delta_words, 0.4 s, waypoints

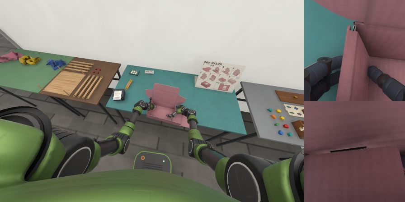R 180 926 464, -77 60 20, -28 -4 -96, 109, tips 0 -63 146, 12 63 146, -12 62 147. L -7 919 524, 10 82 57, 97 4 -24, 28, tips 0 25 146, 12 -19 147, -12 -21 146. Base. Camera 1748, 0 85 53, 100 0 0

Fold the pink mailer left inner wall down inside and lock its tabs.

R left 1 down 10 near 6 tipaway 2 ccw 1 tipright 2 close 2t500501501i500498501m500500500 L left 4 up 1 away 4 tipaway 1 tipright 1 close 17t500501500i500508500m500507500 B500500500
